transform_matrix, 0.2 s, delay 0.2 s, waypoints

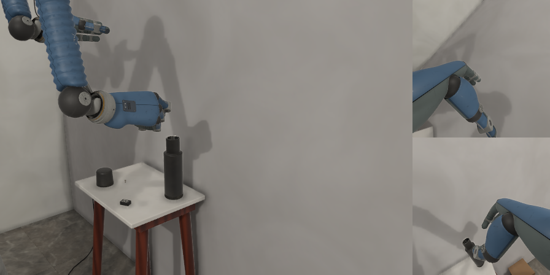R 675 -191 1085, 37 75 -55, 92 -37 12, 37, tips 27 27 196, 30 110 179, 11 70 120, -19 64 107. L 650 244 1338, 99 -7 -14, -7 -100 0, 154, tips 27 17 196, 37 -167 198, 7 -168 200, -22 -169 194. Camera 286 -1390 1441, 43 84 -32, 89 -45 1
right matrix: 0.114 0.923 0.368 0.675 0.548 -0.368 0.751 -0.191 0.829 0.116 -0.548 1.085; gripper: 0.037; thumb: 0.027 0.027 0.196; index: 0.030 0.110 0.179; middle: 0.011 0.070 0.120; ring: -0.019 0.064 0.107
left matrix: 0.144 -0.073 0.987 0.650 -0.015 -0.997 -0.071 0.244 0.990 -0.005 -0.144 1.338; gripper: 0.154; thumb: 0.027 0.017 0.196; index: 0.037 -0.167 0.198; middle: 0.007 -0.168 0.200; ring: -0.022 -0.169 0.194

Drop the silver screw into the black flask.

right matrix: -0.010 0.968 0.249 0.675 0.704 -0.170 0.689 -0.124 0.710 0.182 -0.680 1.035; gripper: 0.017; thumb: 0.029 0.045 0.176; index: 0.031 0.101 0.178; middle: 0.010 0.070 0.121; ring: -0.018 0.064 0.107
left matrix: 0.142 -0.073 0.987 0.650 -0.015 -0.997 -0.072 0.243 0.990 -0.005 -0.142 1.338
